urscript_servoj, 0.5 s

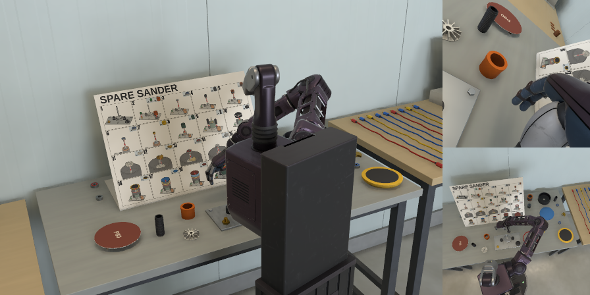R joints -59 126 35 116 110 -22 -22, 441 -157 92, -1 -1 -100, 48 88 -1, 64, tips 13 1 105, 20 77 106, 5 78 105, -8 34 55, -18 33 50. Torso joints 638. Base. Camera -839 810 952, 73 -55 -42, -62 -79 -4
servoj([-1.0230, 2.2011, 0.6134, 2.0310, 1.9205, -0.3763, -0.3755])
rq_move(54)
set_thumb([0.013, 0.001, 0.105])
set_index([0.020, 0.077, 0.106])
set_middle([0.005, 0.078, 0.105])
set_ring([-0.008, 0.034, 0.055])
set_little([-0.018, 0.033, 0.050])
set_torso([0.638])
set_base([0.000, 0.000, 0.0000])

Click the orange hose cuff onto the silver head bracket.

servoj([-1.1715, 2.4884, 0.7637, 1.8223, 2.4275, -0.4738, -0.9893])
rq_move(87)
set_thumb([0.013, 0.003, 0.105])
set_index([0.020, 0.075, 0.106])
set_middle([0.005, 0.076, 0.106])
set_ring([-0.008, 0.034, 0.056])
set_little([-0.018, 0.033, 0.051])
set_base([0.000, 0.000, -0.0001])
